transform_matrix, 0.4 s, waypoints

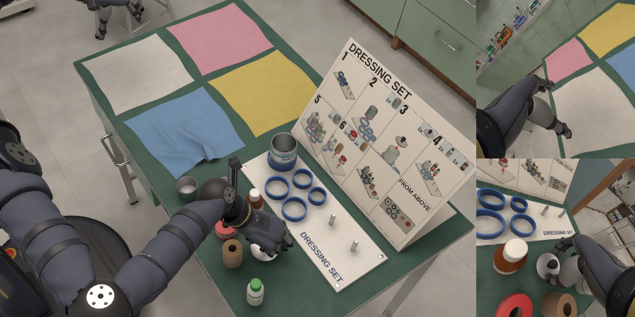R 456 -529 857, 0 0 -100, 67 -74 0, 46, tips 15 16 124, 24 77 125, 6 77 125, -10 40 66, -22 39 59. L 512 173 977, 0 0 -100, -100 0 0, 96, tips 15 12 123, 21 -106 124, 4 -106 125, -13 -107 122, -28 -104 102. Base. Camera 99 -890 1895, 35 46 -82, 79 -61 0
right matrix: 0.742 0.670 0.002 0.456 0.670 -0.742 0.002 -0.529 0.003 0.000 -1.000 0.857; gripper: 0.046; thumb: 0.015 0.016 0.124; index: 0.024 0.077 0.125; middle: 0.006 0.077 0.125; ring: -0.010 0.040 0.066; little: -0.022 0.039 0.059
left matrix: 0.000 -1.000 -0.001 0.512 -1.000 0.000 0.000 0.173 0.000 0.001 -1.000 0.977; gripper: 0.096; thumb: 0.015 0.012 0.123; index: 0.021 -0.106 0.124; middle: 0.004 -0.106 0.125; ring: -0.013 -0.107 0.122; little: -0.028 -0.104 0.102
base: 0.000 0.000 0.000

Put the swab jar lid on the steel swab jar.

right matrix: 0.743 0.670 0.003 0.456 0.670 -0.743 0.002 -0.529 0.004 0.000 -1.000 0.857; gripper: 0.022; thumb: 0.015 0.029 0.124; index: 0.024 0.065 0.125; middle: 0.006 0.064 0.125; ring: -0.011 0.040 0.066; little: -0.021 0.039 0.060
left matrix: 0.001 -1.000 -0.001 0.512 -1.000 -0.001 0.000 0.173 0.000 0.001 -1.000 0.977
